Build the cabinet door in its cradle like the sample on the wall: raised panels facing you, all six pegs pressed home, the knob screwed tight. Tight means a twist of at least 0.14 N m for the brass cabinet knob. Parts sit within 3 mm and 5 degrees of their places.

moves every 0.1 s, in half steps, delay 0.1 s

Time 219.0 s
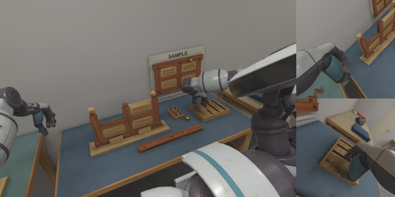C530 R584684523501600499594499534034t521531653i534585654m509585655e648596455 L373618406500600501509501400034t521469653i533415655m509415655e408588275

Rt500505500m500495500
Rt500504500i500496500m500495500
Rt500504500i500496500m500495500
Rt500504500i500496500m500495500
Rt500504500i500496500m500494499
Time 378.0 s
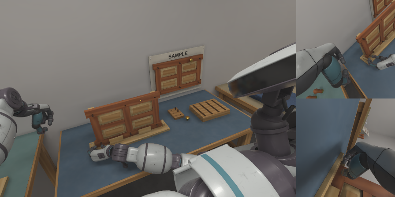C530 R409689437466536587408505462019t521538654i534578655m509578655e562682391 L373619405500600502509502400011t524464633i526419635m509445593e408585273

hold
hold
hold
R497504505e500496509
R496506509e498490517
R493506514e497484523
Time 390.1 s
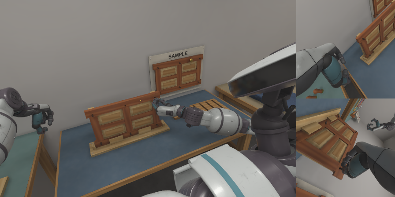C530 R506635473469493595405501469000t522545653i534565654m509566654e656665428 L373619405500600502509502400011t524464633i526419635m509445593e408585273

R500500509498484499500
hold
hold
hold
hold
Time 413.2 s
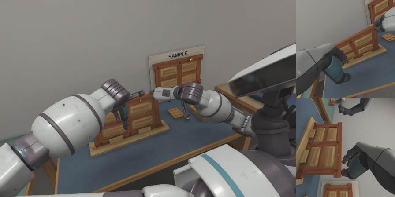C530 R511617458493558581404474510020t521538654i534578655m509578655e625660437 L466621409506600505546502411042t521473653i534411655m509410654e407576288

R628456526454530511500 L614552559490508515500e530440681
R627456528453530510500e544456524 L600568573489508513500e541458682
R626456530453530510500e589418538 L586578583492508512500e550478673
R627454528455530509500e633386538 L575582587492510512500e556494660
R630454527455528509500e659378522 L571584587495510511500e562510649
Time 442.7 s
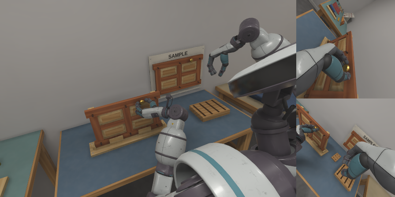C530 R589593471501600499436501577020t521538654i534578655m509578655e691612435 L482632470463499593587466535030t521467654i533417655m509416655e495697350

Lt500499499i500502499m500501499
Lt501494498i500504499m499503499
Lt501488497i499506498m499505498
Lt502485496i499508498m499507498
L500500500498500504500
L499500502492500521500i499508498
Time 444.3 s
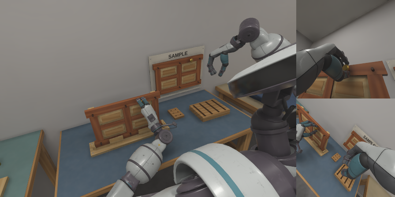C530 R589593471501600499436501577020t521538654i534578655m509578655e691612435 L482634470462500593527596511022t521463653i534420655m508420654e444675332

L498496504456502606500
L498496504458502606500e410378453
L498496504457502604500
L498496504458504597500e434380467
L499496502461504592500
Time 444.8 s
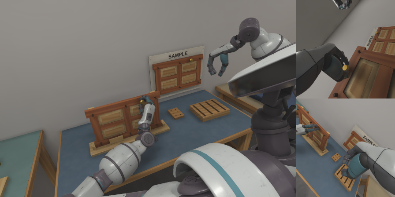C530 R588593471501600499436501577020t521538654i534578655m509578655e691612435 L482634470461500592440576475022t521463653i534421655m508421654e421647320

L499496502466502581500t500486496m501505498e457388492
L501496503470502570500
L500496504471502562500e478412509
L501496503473502558500e483420512
L501496503473500558500e488414523
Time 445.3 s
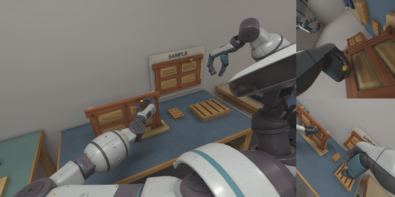C530 R589593471501600499436501577020t521538654i534578655m509578655e691612435 L482634469463500593408514463022t521463653i534421655m509420654e411622318

L501498503473500558500e493404532
L503498504472500560500e495404536
L503498504473500563500e502410541
L503498504470500568500e509420549
L501498503467498571500e514434556
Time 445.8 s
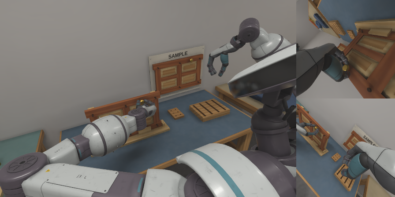C530 R589593471501600499436501577020t521538654i534578655m509578655e691612436 L482633469464499593416457467022t521463653i534421655m509420654e409600325

L503500504464498576500
L505500503462498584500
L505500503461498592500
L504500504459498600500
L504500504460496594500e578404617
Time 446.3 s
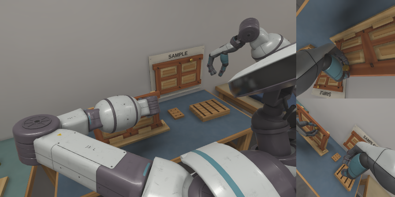C530 R588593471501600499436501577020t521538654i534578655m509578655e691611435 L482633470465500594470405488022t521463653i534421655m509420654e415579343

L504500502469496576500
L503500504478496552500
hold
L502500501496496507500
hold
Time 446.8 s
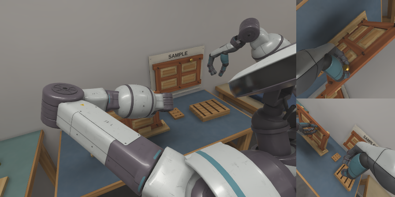C530 R589593471501600499436501577020t521538654i534578655m509578655e691612435 L482633470464500593519402508022t521463653i534421655m509420654e429564362

hold
Lt500492498i499504499m500503499
Lt500499500i500501500m500501500
Lt500501500i500499500m500499500
hold
Lt500501500i500499500m500499500
Li500499500m500499500
Lt500504500i500495500m500495500
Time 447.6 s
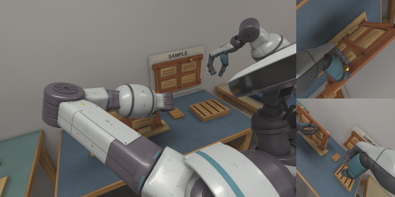C530 R589593471501600499436501577020t521538654i534578655m509578655e691612435 L482634470463500593519402508026t521465653i534419655m509418654e429564363

Lt500505500i499494500m500494500
Li499496500m500497500
hold
Li500501500
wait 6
L499500497508500479500e478510473
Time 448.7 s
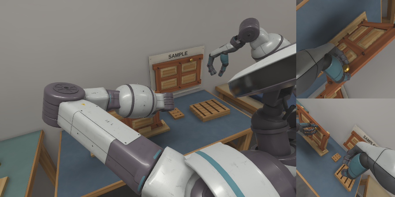C530 R589593471501600499436501577020t521538654i534578655m509578655e691612435 L482634470463500593519402508036t521470653i533414655m509414654e430564363

L499500497518502455500
L496502496530502428500
L496502496538502407500e423590390
L495502497539502401500
L498500499539504405500
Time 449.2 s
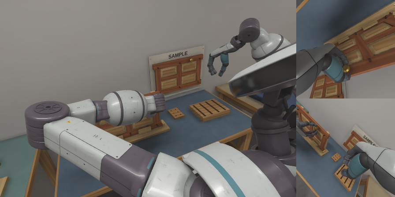C530 R589593471501600499436501577020t521538654i534578655m509578655e691612435 L482634470462500593473404490036t521470653i533414655m509414654e418575348

L498498499536504415500e461600404
L499500497532502427500
L498500499529502434500e483580436
L498504499527502437500e489576445
L498500499528504440500e496574453
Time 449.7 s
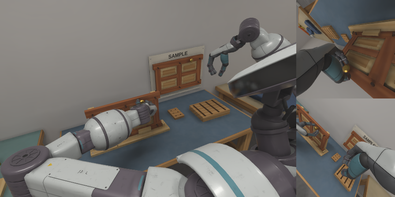C530 R589593471501600499436501577020t521538654i534578655m509578655e691612435 L482633469462502592418452467036t521470653i533414655m509414654e409599327

L498502499527502442500e499582457
L500502500527502442500e506592465
L500502500526502444500e513596470
L498502499525502445500e517594475
L498500499525500445500e521590481
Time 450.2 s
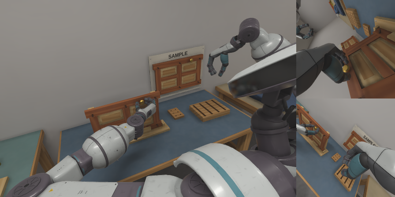C530 R589593471501600499436501577020t521538654i534578655m509578655e691612435 L482633469463502593407507463036t521470653i533414655m509414654e410619318

L501502498525500445500
L503502499527500442500e538608488
L500502500530500437500
L500500500531500433500e550604503
L500504500535498421500
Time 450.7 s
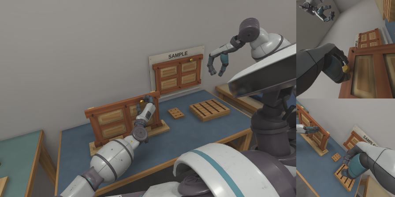C530 R589593471501600499436501577020t521538654i534578655m509578655e691612435 L482633469464502593425558470036t521470653i533414655m509414654e418644315

L502500501540498406500e578618528
L502502501543498396500
L503500499547498394500e609620546
L503502499545498393500
L503500499544496395500e633606556
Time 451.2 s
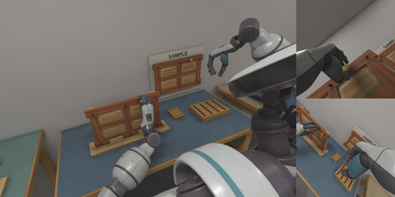C530 R588593471501600499436501577020t521538654i534578655m509578655e691612436 L481633470465502594495600496036t521470653i533414655m509414654e438672321

L502502501544496394500
L502500501544496395500e648582561
L502500501542496394500
L500500500542496394500e649552564
L501502498543498392500e605520571
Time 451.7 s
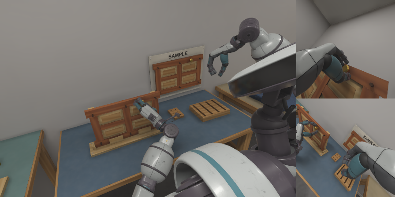C530 R589593471501600499436501577020t521538654i534578655m509578655e691612435 L481633470465500594576558529036t521470653i533414655m509414654e472695335

L501500498542498394500e587504568
L500498500534498410500e588504556
L502500501523498431500
L501500498513498460500
hold
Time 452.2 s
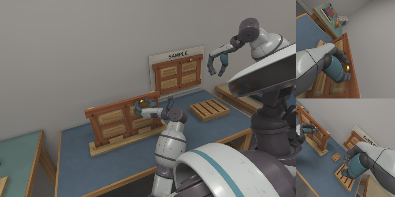C530 R588593471501600499436501577020t521538654i534578655m509578655e691612435 L481633470464499593590473535036t521470653i533414655m509414654e497699349

hold
L497500501
hold
hold
Lt501497500i500504500m500503500
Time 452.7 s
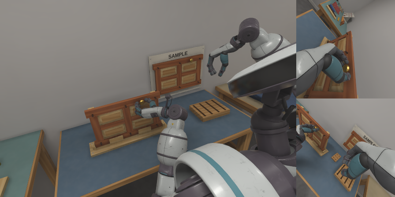C530 R588593471501600499436501577020t521538654i534578655m509578655e691612435 L481632470463499593587466534036t521470653i533414655m509414654e500699350

Lt501495500i500506500m500505500
L500500500t500495500i500506500m500505500
Lt500496500i500506500m500505500
Lt500496500i500503500m500505500
Lt500497499i500503499m500501499
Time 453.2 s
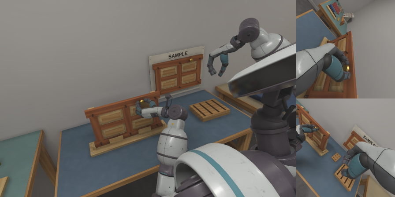C530 R588593471501600499436501577020t521538654i534578655m509578655e691612435 L481632470463499593587466535025t521466654i534421655m509420655e500699350

Lt501492498i499505498m499503498
Lt501487496i499507497m499505497
L500500500496500507500i499507498m500506498e483496498
L499500502489500526500t501487497i499508498m500507498e458494490
L498500504478500552500
L498500504470500579500e392480466
L499500502462500597500m500506498
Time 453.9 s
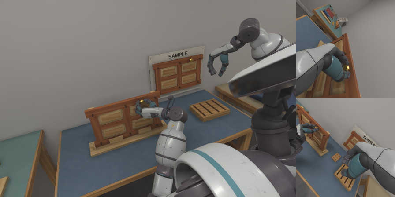C530 R589593471501600499436501577020t521538654i534578655m509578655e691612435 L481632470463500593592485537023t522464653i534422655m509420654e493698348

L497502501459500605500e354454447
L497500501458502606500
L497500501458502606500e355430445
L497500501458502606500
L497500501458502606500e367406444
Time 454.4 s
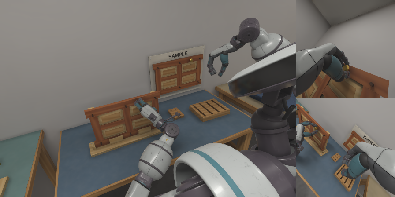C530 R589593471501600499436501577020t521538654i534578655m509578655e691612435 L481633470463500593563574525023t521464653i534422655m509421654e458686336

L497500501456502606500
L497498501456502605500e383386448
L497498501456502606500
L496498500456502606500e405376453
L497498501458502602500
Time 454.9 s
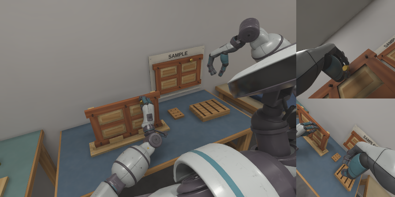C530 R589593471501600499436501577020t521538654i534578655m509578655e691612435 L482634470462501592475596489022t522464653i534422655m509421654e429661322

L497498501462504593500e436384472
L497496501464504585500
L497496501467502575500e455386495
L499496502471502566500
L499496502472500560500e475408510
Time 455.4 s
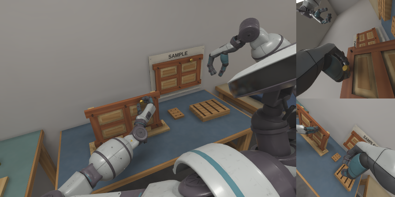C530 R589593471501600499436501577020t521538654i534578655m509578655e691612435 L481634470463500593416542466022t522464653i534422655m509421654e414633317

L499496502473500558500e481412515
L501496503473500558500e484406523
L501496503473502558500e488402528
L501496503473500558500e495406533
L501496503473500563500e499410538
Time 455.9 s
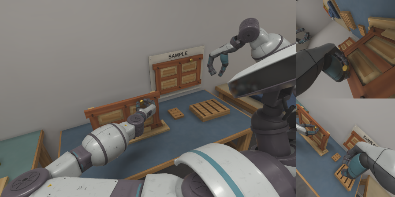C530 R588593471501600499436501577020t521538654i534578655m509578655e691612435 L481633470463500593408486464022t522464653i534422655m509421654e409610321

L501498503470500568500e507418548
L502498501469498572500e511432555
L502498501466498577500e522428572
L504498502462498584500
L504496502461498592500
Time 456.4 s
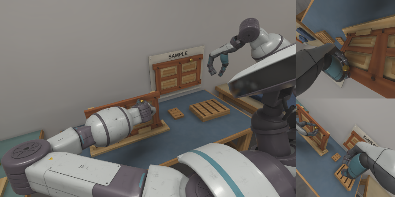C530 R589593471501600499436501577020t521538654i534578655m509578655e691612436 L481633470464499593435428474022t522464653i534422655m509421654e411592333

L505498503459496600500
L505498503460496594500e577402619
L504498502468496578500
L502498501478496552500
L502498501490496524500
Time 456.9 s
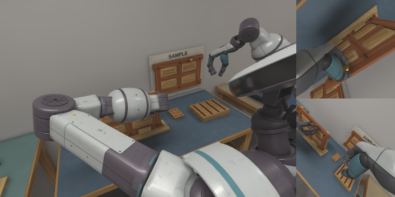C530 R589593471501600499436501577020t521538654i534578655m509578655e691612436 L482634470465500594508400503022t522464653i534422655m509421654e425568358

hold
hold
hold
hold
hold
